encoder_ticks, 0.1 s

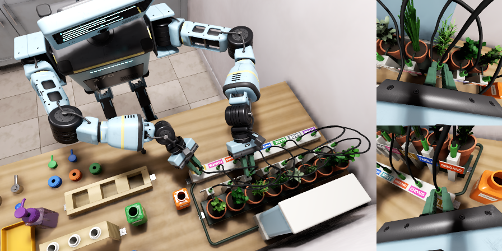R joints 125 -6 -106 71 60 -46 63, 635 174 948, 62 40 -67, 55 -84 0, 13. L joints 135 48 -109 85 68 -46 46, 726 325 1013, 74 -4 -67, -5 -100 0, 13. Torso joints 388. Base. Camera 879 8 1833, -43 20 -88, 39 92 2
3475,1985,845,2854,2726,1527,2761,13,3579,2598,808,3017,2827,1524,2576,13,388,0,0,2048

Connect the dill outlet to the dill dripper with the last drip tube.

3462,1982,840,2848,2712,1533,2767,0,3565,2601,807,3024,2806,1533,2592,0,387,0,0,2048
